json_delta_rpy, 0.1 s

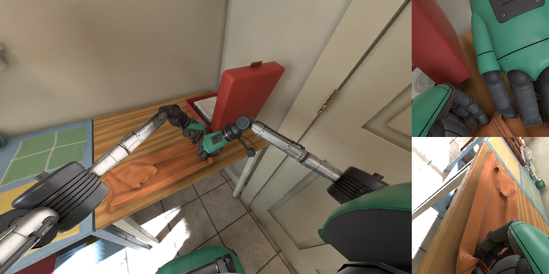R 477 -164 796, 24 4 -97, -5 100 3, 6, tips 16 42 120, 21 62 123, 4 64 124, -12 63 122, -28 65 110. L 573 -142 798, 1 -2 -100, -22 98 -2, 20, tips 16 -31 123, 21 -65 125, 4 -67 125, -13 -65 122, -28 -66 110. Base. Head -17 38. Camera 143 -25 1281, 66 -23 -71, -29 -96 4

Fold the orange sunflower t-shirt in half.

{"right": {"position": {"x": -0.4, "y": -0.1, "z": -0.3}, "grip": 0.05, "thumb": {"thumb_x": 0.2, "thumb_y": -2.6, "thumb_z": 0.4}, "ring": {"ring_x": 0.0, "ring_y": -1.2, "ring_z": 0.0}}, "left": {"grip": 0.00, "thumb": {"thumb_x": 0.1, "thumb_y": 2.9, "thumb_z": 2.1}, "index": {"index_x": -0.2, "index_y": -1.1, "index_z": 0.6}}}
